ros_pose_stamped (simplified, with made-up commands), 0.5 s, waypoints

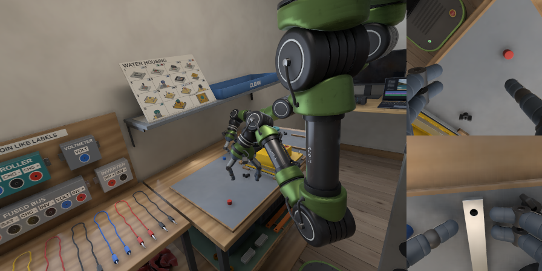R 709 -178 20, 0 5 -100, 0 -100 -5, 34, tips 0 -26 129, 12 25 131, -12 25 130. L 363 136 136, 0 -1 -100, 77 64 0, 76, tips 0 47 145, 12 -47 147, -12 -46 147. Base. Camera -73 655 586, 74 -58 -35, -65 -74 -16
right_pose: {position: {x: 0.7089, y: -0.1782, z: 0.0197}, orientation: {x: -1.000, y: 0.001, z: 0.001, w: 0.025}}
right_gripper: {position: 0.0340}
right_thumb: {thumb_x: 0.0000, thumb_y: -0.0260, thumb_z: 0.1292}
right_index: {index_x: 0.0115, index_y: 0.0249, index_z: 0.1305}
right_middle: {middle_x: -0.0115, middle_y: 0.0253, middle_z: 0.1302}
left_pose: {position: {x: 0.3627, y: 0.1364, z: 0.1355}, orientation: {x: 0.422, y: 0.907, z: -0.002, w: 0.001}}
left_gripper: {position: 0.0765}
left_thumb: {thumb_x: 0.0000, thumb_y: 0.0470, thumb_z: 0.1451}
left_index: {index_x: 0.0115, index_y: -0.0467, index_z: 0.1469}
left_middle: {middle_x: -0.0115, middle_y: -0.0464, middle_z: 0.1466}
base: {forward: 0.0000, left: 0.0000, turn_left: 0.000}

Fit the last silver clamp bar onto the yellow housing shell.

right_pose: {position: {x: 0.7093, y: -0.1783, z: 0.0124}, orientation: {x: -1.000, y: 0.001, z: -0.001, w: 0.025}}
right_gripper: {position: 0.0343}
right_thumb: {thumb_x: 0.0000, thumb_y: -0.0261, thumb_z: 0.1291}
right_index: {index_x: 0.0115, index_y: 0.0254, index_z: 0.1304}
right_middle: {middle_x: -0.0115, middle_y: 0.0254, middle_z: 0.1301}
left_pose: {position: {x: 0.3625, y: 0.1364, z: 0.1355}, orientation: {x: 0.422, y: 0.907, z: -0.003, w: 0.002}}
left_gripper: {position: 0.0760}
left_thumb: {thumb_x: 0.0000, thumb_y: 0.0471, thumb_z: 0.1447}
left_index: {index_x: 0.0115, index_y: -0.0459, index_z: 0.1469}
left_middle: {middle_x: -0.0115, middle_y: -0.0461, middle_z: 0.1466}
